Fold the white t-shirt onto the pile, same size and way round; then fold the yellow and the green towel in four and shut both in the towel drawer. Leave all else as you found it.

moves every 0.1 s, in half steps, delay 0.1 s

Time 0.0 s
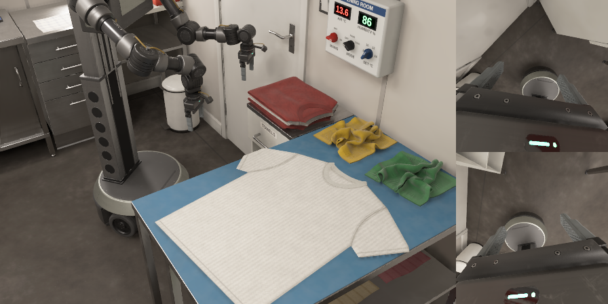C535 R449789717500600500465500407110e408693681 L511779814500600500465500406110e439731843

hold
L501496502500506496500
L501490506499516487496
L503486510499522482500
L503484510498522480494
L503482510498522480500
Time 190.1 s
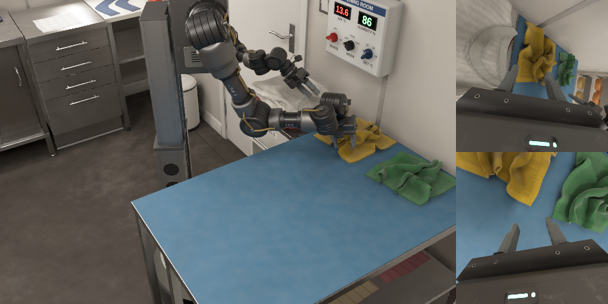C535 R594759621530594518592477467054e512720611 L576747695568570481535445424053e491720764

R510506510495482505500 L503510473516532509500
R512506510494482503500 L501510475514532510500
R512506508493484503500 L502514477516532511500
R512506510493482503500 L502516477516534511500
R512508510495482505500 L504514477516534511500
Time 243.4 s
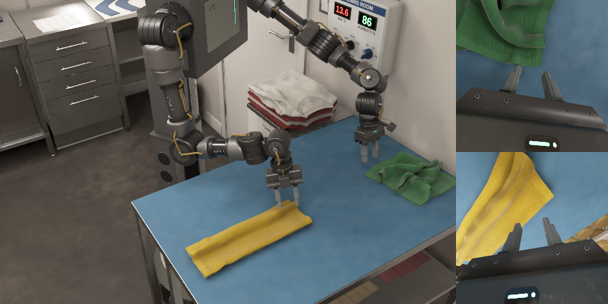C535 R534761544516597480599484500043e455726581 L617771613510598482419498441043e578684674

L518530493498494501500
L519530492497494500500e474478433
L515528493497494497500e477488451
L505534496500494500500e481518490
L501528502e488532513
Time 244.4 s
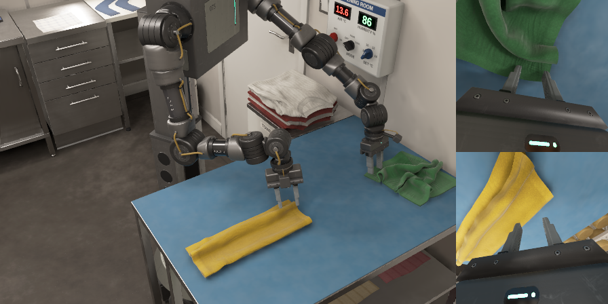C535 R534761544516597480599484500043e455726581 L622782612510598482424496436043e572684664

hold
R500498500e503506500 L501498502e504508507
R500498500e506516500 Le507522518
Re508524503 Le511536528
Re511530504 Le512544532
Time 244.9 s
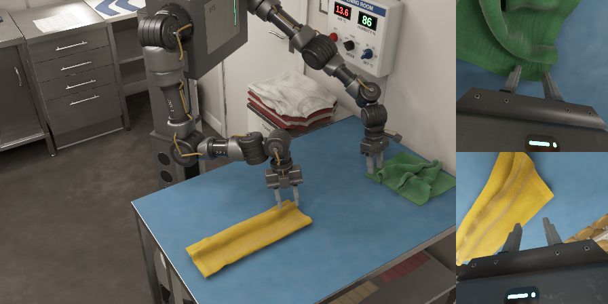C535 R534761544516597480599484500043e456729582 L622782611510598482424496436043e573688667

Re513532502 Le512544529
Re511530501 L498500501e509536523
R500500500e508522501 Le506526513
Re506514500
hold
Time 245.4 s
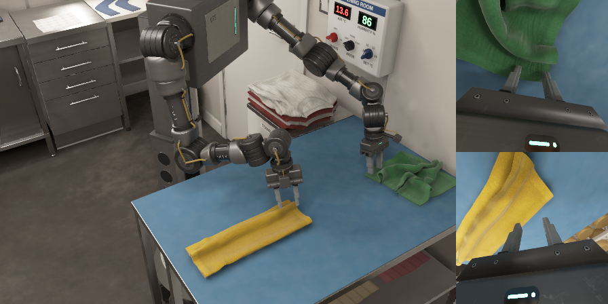C535 R534761544516597480599484500043e458736582 L622782612510598482424496436043e575697672

L500500500
hold
hold
L497502500
L490504498
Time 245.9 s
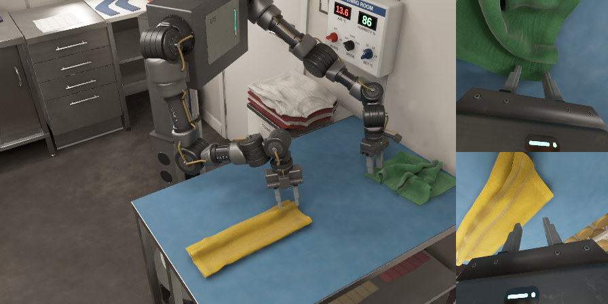C535 R534761544516597480599484500043e458736582 L621782611510598482424496436043e575697672

L487506500
L492506499
L499506498
L502506499
L502506499
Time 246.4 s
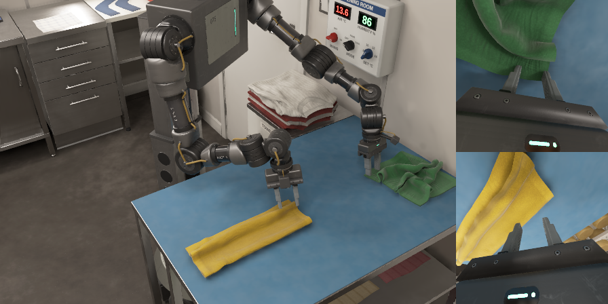C535 R534761544516597480599484500043e458736582 L620783611510598482424496436043e574698672

hold
L500504500
L500506500
L500506500500500500492
hold
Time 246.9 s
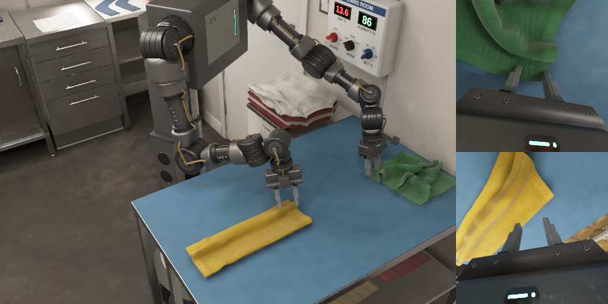C535 R534761544516597480599484500043e458736582 L620784611511598482424497435041e574698672

hold
L499504498
L499506498500502500494
hold
L499504498498500501500
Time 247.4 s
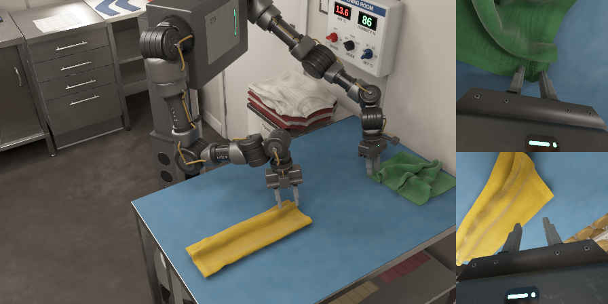C535 R534761544516597480599484500043e458736582 L620784611511598483423497436030e574698672

hold
L499506498498500501493
hold
hold
hold
L497506500500500500494
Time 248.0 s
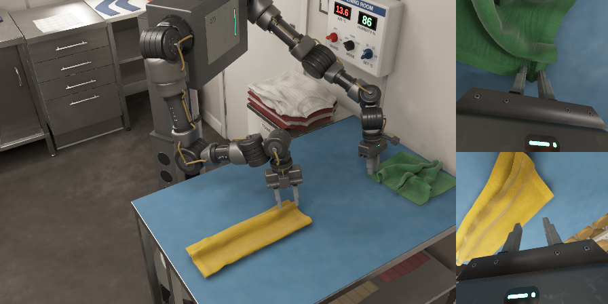C535 R534761544516597480599484500043e458736582 L620784611511598482423497436023e574698672

hold
hold
hold
L497506500498500501493
hold
hold
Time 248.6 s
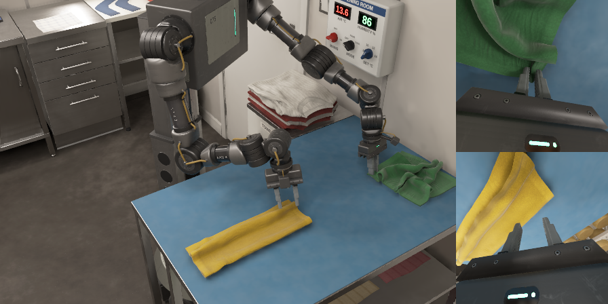C535 R534761544516597480599484500043e458736582 L620784611511598482423497436012e574698672

hold
L498506501501500502495
hold
L501508502
hold
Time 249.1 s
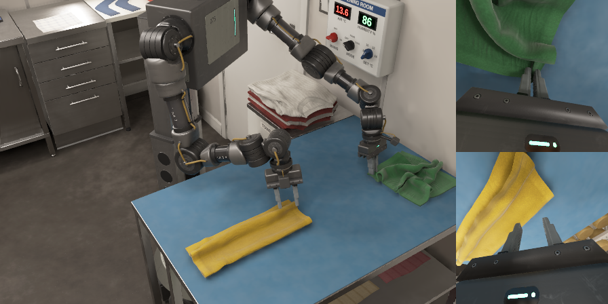C535 R534761544516597480599484500043e458736582 L620784611511598482423497436007e574697671

R501500502 L501506502
hold
hold
hold
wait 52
L495498504
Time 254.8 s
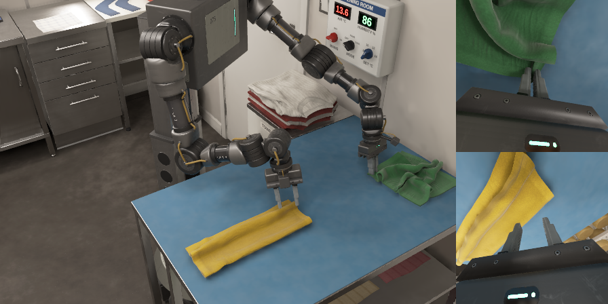C535 R534761544516597480599484500043e458736582 L620784611511598482423497436007e574697671

L491496508
L485494510498500501500
L479492510
L478490511
L475492511
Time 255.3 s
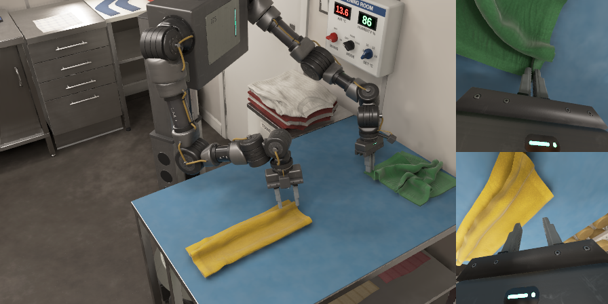C535 R534761544516597480599484500043e458736582 L617782613510598482424496436006e573702677

L473494512499500498500
L468498512499502498500
L462498514499502498500
L456498516497502500500
L449498517497502500500
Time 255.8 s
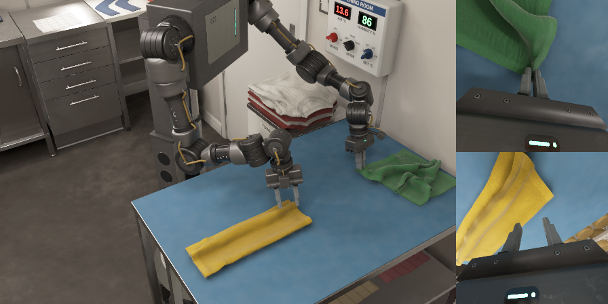C535 R534761544516597481599484500043e458736582 L607781616511597480423496437006e569711687

L446498517499502498500
L442500518499502498500
L440500519499502498500
L440500519497502500500
L440500519497500500500
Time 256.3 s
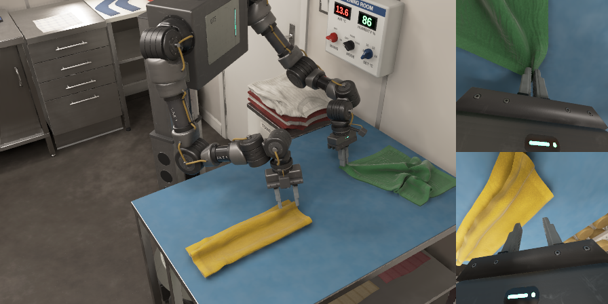C535 R534761544516597481599484500043e458736582 L592780621513597478422496438006e560720695

L440500519499500498500
L440500519499502498500
L445500518499502498500e474520525
L449500517499502498500e486512527
L452500517499502498500e495506528
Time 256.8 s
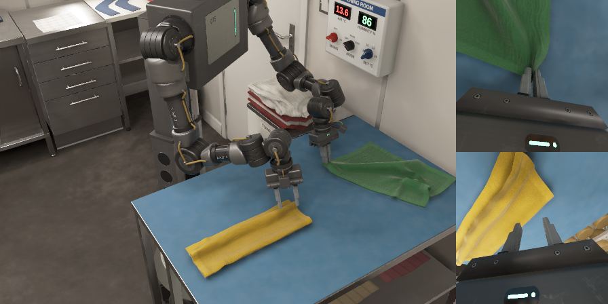C535 R534761544516597481599484500043e458736582 L578780626514596476421497439006e553726701

L455500518497502500500e501502528
L456500516497502500500e503500529
L456502516e504498526
L456500516499502498500e507496523
L456500516e508496522
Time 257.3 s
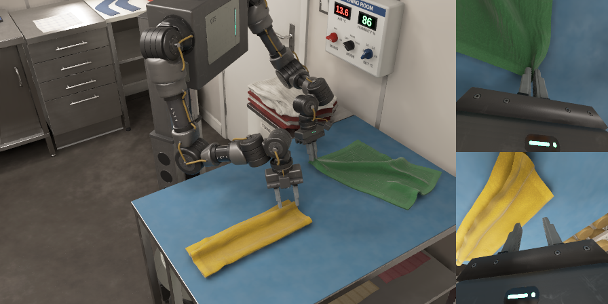C535 R534761544516597480599484500043e458736582 L565780631515595474420497440006e553726709

L459500517497502500500e508494522
L459500517e510494521
L459500517499502498500e511494517
L459500517499502498500e510492515
L460500515e512492514
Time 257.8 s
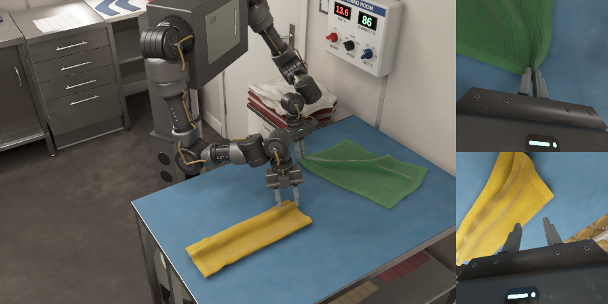C535 R534761544516597480599484500043e458736582 L554780635517595472419497441006e555725714

L462500517498502501500e512492514
L462502517497502500500e512492511
L463502516499502498500e513492510
L463500516499502498500e511492507
L466500516499502498500e502498509
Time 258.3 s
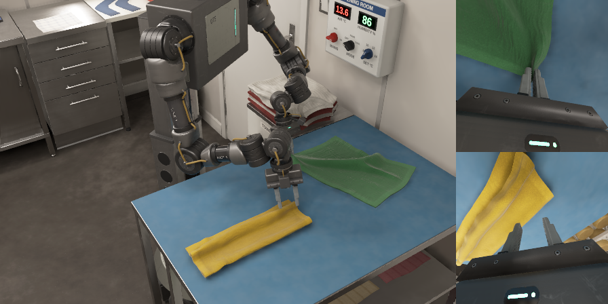C535 R534761544516597480599484500043e458736582 L545780639517594471419497442006e558723717

L479500510
L493500504
hold
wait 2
B500500501
B500500510
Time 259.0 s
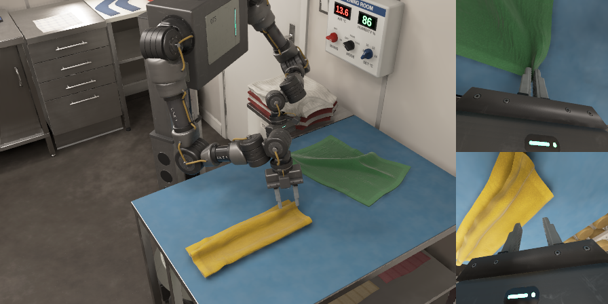C535 R534761544516597480599484500043e458736582 L541781641517594470418497443006e558723718

R500500500 B500500526
R501500502 B500500542
R504500505 L500500503 B500500548
B500500543
B500500528
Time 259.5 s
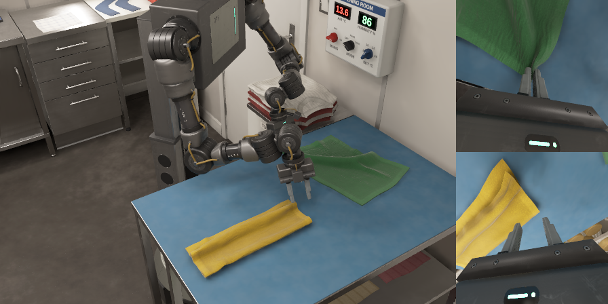C535 R549761555518597483598484513043e470736583 L543781651521594473426497433006e549723731

R497500495
R496500493
hold
hold
hold
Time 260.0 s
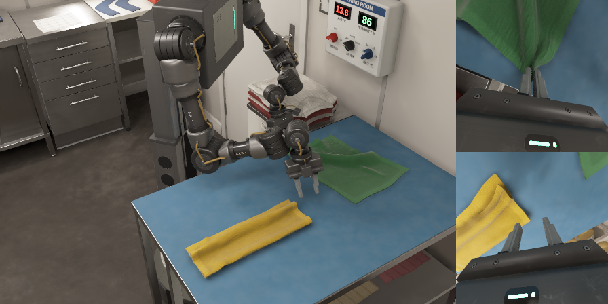C535 R552761557518597483597484516043e471736583 L544780654522594473428497430006e548723733

hold
hold
hold
R525500510499494503503
R552502524499488505500
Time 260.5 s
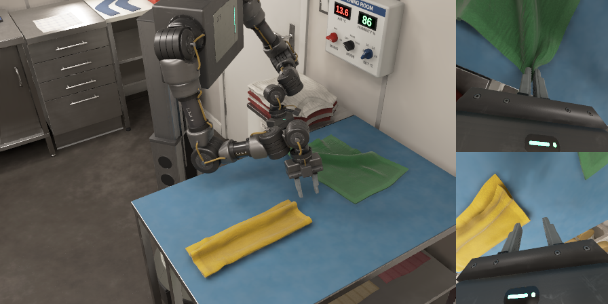C535 R552761558518597483597484516043e472735583 L544780654522594473428497431006e548723733

R565502530499484505500
R564504529499484505500
R558506526499486505500
R555506525499486505500
R551508523499486503500
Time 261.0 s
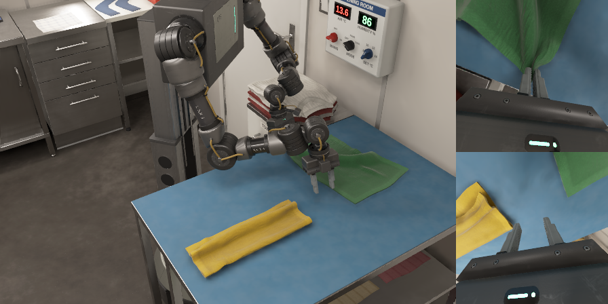C535 R567763564515598484595490528046e485732582 L544781654522594473428497431006e548723733

R551510523499484503503
R549512522499484505500
R546512521499484505500
R542512519499486505500
R538512517499486505500
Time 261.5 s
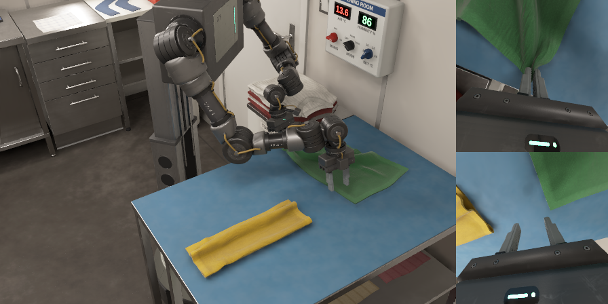C535 R581766571512598485590495543049e499724582 L544781654522594473428497431006e548723733

R537512515499486505500
R535514516499486503500
R534518514499488503500
R531520512499492503500
R528522511
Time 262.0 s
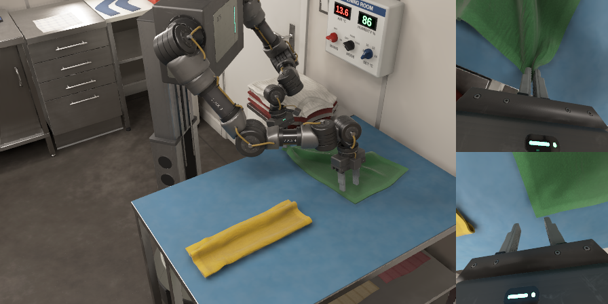C535 R591770575510598485585500553049e509718582 L544781654522594473428497431006e548723733

R528526511500496500500
R525530510500494500500
R524532509501494502500
R521536508501496502500
R519534507498496501500
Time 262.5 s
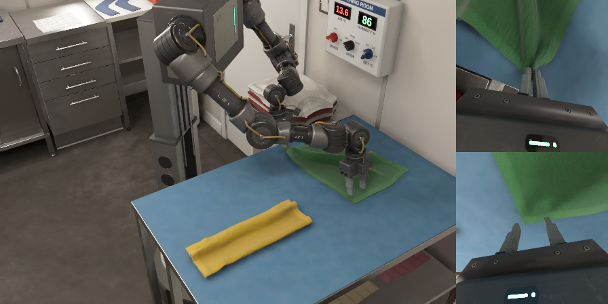C535 R597778577509599485583501556049e517711583 L544780654522594473428497431006e548723733

R509522504
hold
hold
R500498500
hold
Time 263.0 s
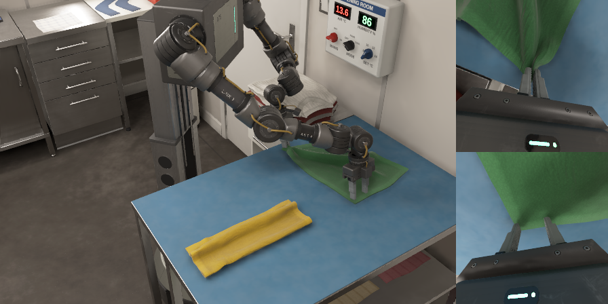C535 R599782578509598485582502558049e520708584 L544780654522594473428497431006e548723733

hold
R500502500
R500506500
R499508498
R501508497
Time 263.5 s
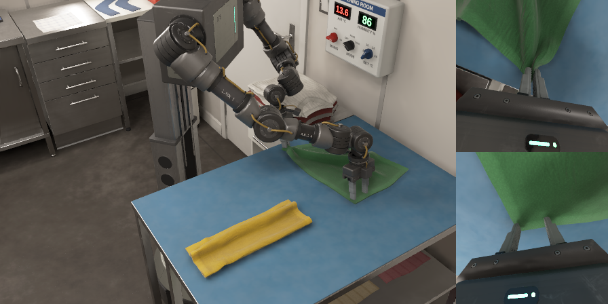C535 R599783578509598485582502558049e520708584 L544780654522594473428497431006e548723733

R501508497
R500506500
R500508500
hold
R500506500500500500491
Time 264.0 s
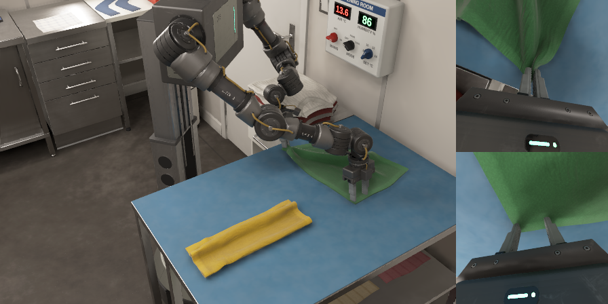C535 R599784578509598485582502558049e521707584 L543780654522594473428497431006e548723733

R500506500500500500490
R500508500
hold
R497506499501500502495
hold
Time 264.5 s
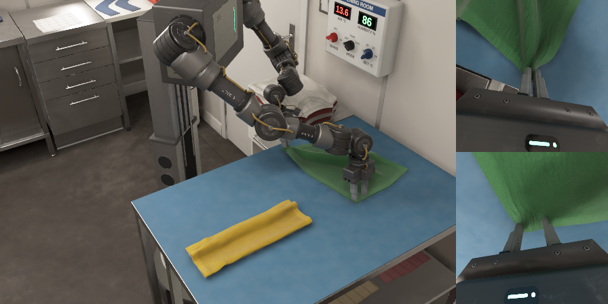C535 R600784578509598485582501558035e521707584 L543780654522594473428497431006e548723733

hold
R497508499
R496508498500500500492
hold
hold
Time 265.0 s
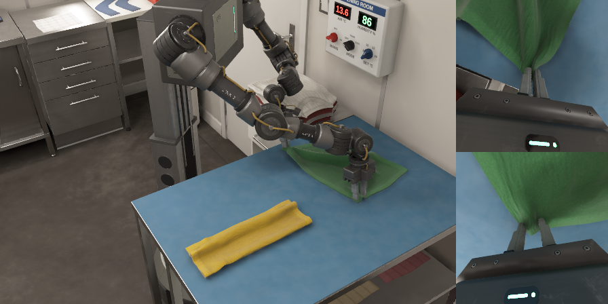C535 R600784578509599486581501558027e521707584 L544780654522594473428497431006e548723733

hold
R496508498498500501492
hold
hold
hold
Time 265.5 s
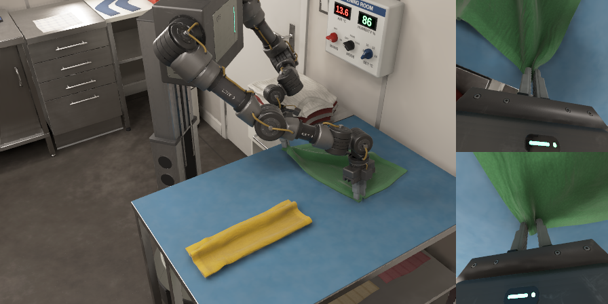C535 R600784578509598485581501558020e521707584 L544780654522594473428497431006e548723733

R497508499501502502493
hold
R497508499498500501493
R497506499498500501493
hold
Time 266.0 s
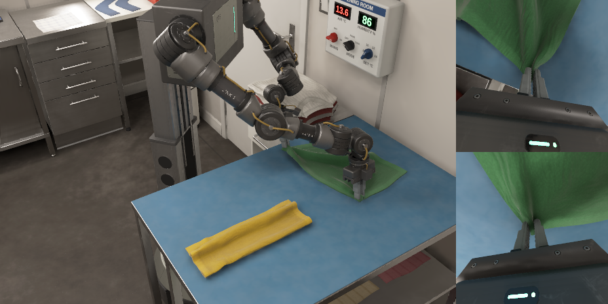C535 R600784578509598485582501557012e521707584 L544780654522594473428497431006e548723733

R497508499
R496508498500500500494
hold
R497508499501500502495
R497508499501500502495
R496508498500500500495
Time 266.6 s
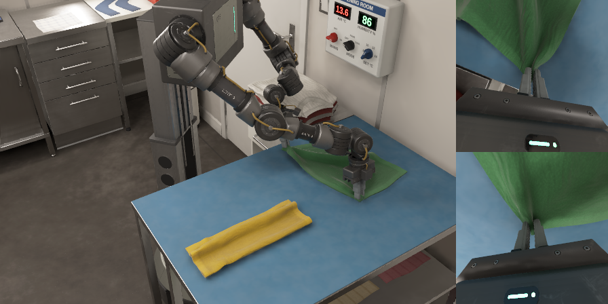C535 R600784578509598485582501558011e521707584 L544780654522594473428497431006e548723733

hold
hold
hold
R498496497499500498500 L496492482502504503500e523492460
R497484495499502494500 L491486466505508504500e574458417
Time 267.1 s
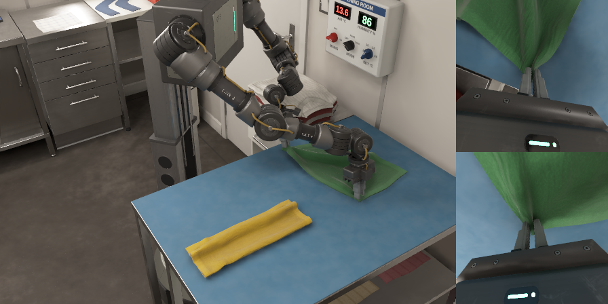C535 R600784578510598485582501558011e520708584 L543780654521594473428497431006e549722730

R498476492499502491500 L494480459507510503500e599432397
R497472490499502491500 L497480464509510504500e586426403
R495470491498502492500 L495480468508510505500e561434411
R494468494498502492500 L494478471508508505500e547440420
R494468494499502491500 L495476473508510505500e536446429
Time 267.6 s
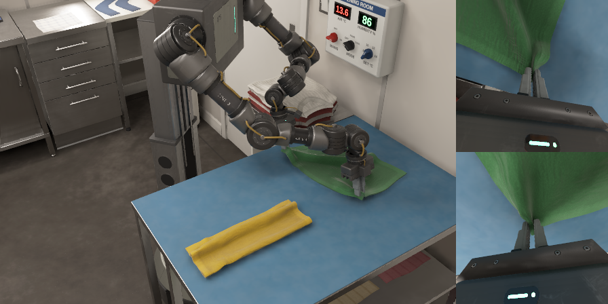C535 R599777576517597484583495556011e512715581 L542775644516596477422498437006e569706706

R494468490499502491500 L499474472508510505500e529448440
R493468488499502491500 L502474473508510505500e526448447
R494466490498504489500 L504474476508510505500e525446452
R494464490500504488500 L506472480505510501500e523444453
R491464489503506489500 L507470481505510497500e521442454
